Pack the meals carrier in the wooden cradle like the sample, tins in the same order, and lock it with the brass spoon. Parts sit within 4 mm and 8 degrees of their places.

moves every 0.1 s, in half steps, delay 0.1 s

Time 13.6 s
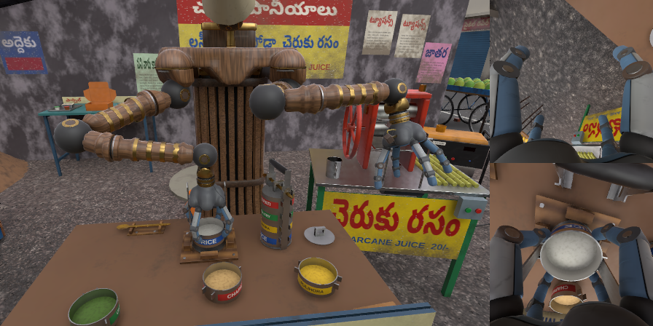C521 R471647468500600500592500460109t500434678i565500679m500563678r436500678e369560470 L639590462525591468403526499195t500610679i610500679m500390679r390500679e520531467

R501514502
R501506502
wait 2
R501502502t500508499i489499499m500490499r511499499
Rt500501500i500500501m500500501r501500500
Rt500499500i501500500m500501500r499500500
R499500503t500498500i501500500m500501500r499500500
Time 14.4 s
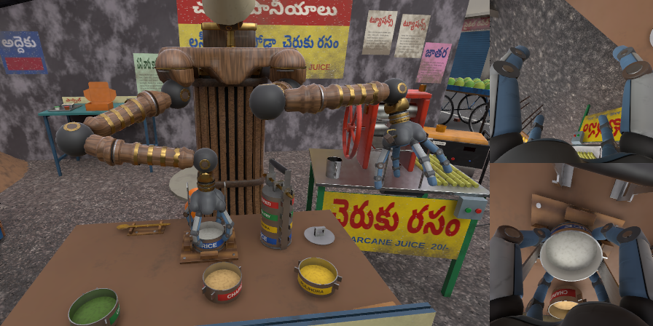C521 R471650468500600500592500460114t500433679i567500679m500566679r434500679e369562470 L640590462525591468403526499195t500610679i610500679m500390679r390500679e520531467

Rt500498500i502500500m500502500r498500500
R501494502t500497500i502500500m500502500r498500500
R501478502t500493500i508500500m500509500r491500500
R501458502t500495500i506500500m500508500r492500500
R501436502e495458493
R501418502t500499500
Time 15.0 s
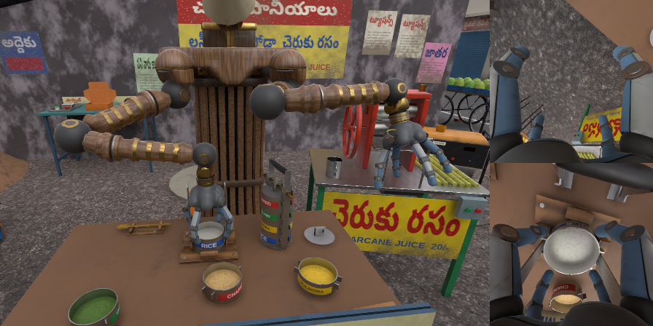C521 R471641468500600500592500460128t500426679i574500679m500574679r426500679e368556469 L639590462525591468403526499195t500610679i610500679m500390679r390500679e520531467

R501404502
R501396502
R501392502e502434495
R503390503e502432495
R503390501e504436499
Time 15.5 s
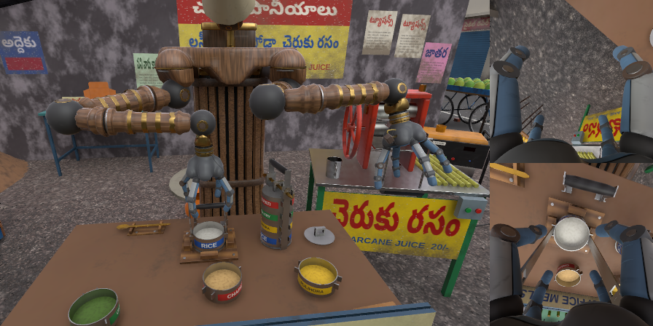C521 R471613468500600499592500460129t500426679i574500679m500574679r426500679e367539468 L639590462525591468403526499195t500610679i610500679m500390679r390500679e520531467

R501390502e501440502
R499390496498504501500e498438505
R495396487495512498500e496438512
R487420464487526494500
R480448439479536490500
